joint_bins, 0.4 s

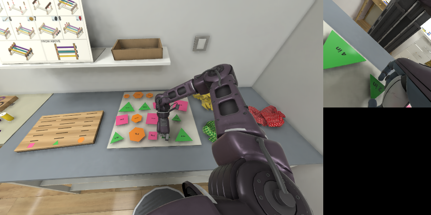R joints 96 44 -132 95 -50 69 54, 374 -199 20, 0 0 -100, -90 44 0, 24, tips 12 14 91, 14 64 91, 6 37 54, -8 35 49, -18 35 44. Torso joints 640. Base. Head -28 47. Camera 121 -40 561, 60 -32 -73, -47 -88 0

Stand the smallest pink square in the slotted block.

132 129 128 131 129 130 130 91 128 128 128 127 129 128 128 128 133 128 128 131 128 126 131 128 128 128 128 128 128
